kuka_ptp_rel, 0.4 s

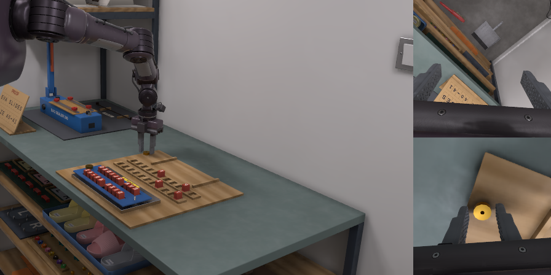R joints 71 40 -104 51 -60 5 -58, 554 -379 29, 0 0 -100, -32 -95 -1, 36. L joints -28 130 30 112 -72 30 137, 443 320 364, 0 0 -100, 0 100 0, 110. Torso joints 885. Base. Camera -1256 -801 683, 95 10 -31, 13 -99 5

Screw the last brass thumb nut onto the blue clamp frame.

R: PTP_REL {A1 -0.57, A2 -0.72, A3 -0.14, A4 -1.23, A5 0.52, A6 0.33, A7 -0.31}
